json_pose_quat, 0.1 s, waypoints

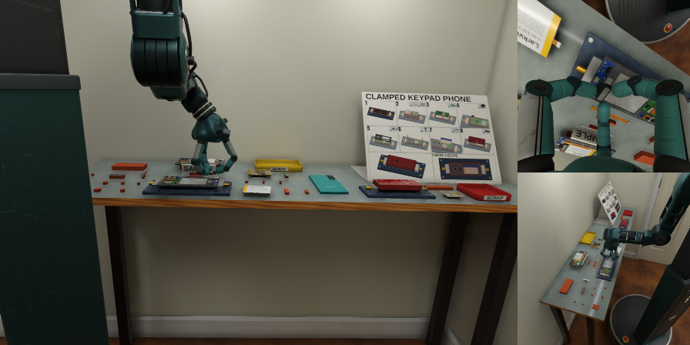R 303 191 45, 0 -1 -100, -77 64 -1, 24, tips 0 -19 136, 18 10 136, -18 10 136. Base. Camera -163 -530 296, 64 72 -28, 75 -66 3
{"arm": {"position": [0.303, 0.191, 0.045], "rotation": [0.002, 0.422, -0.906, 0.004], "gripper": 0.024, "thumb": [0.000, -0.019, 0.136], "index": [0.018, 0.010, 0.136], "middle": [-0.018, 0.010, 0.136]}, "base": [0.000, 0.000, 0.000]}

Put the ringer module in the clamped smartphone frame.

{"arm": {"position": [0.300, 0.194, 0.027], "rotation": [-0.001, 0.423, -0.906, 0.003], "gripper": 0.009, "thumb": [0.000, -0.018, 0.136], "index": [0.014, 0.008, 0.133], "middle": [-0.013, 0.008, 0.133]}}
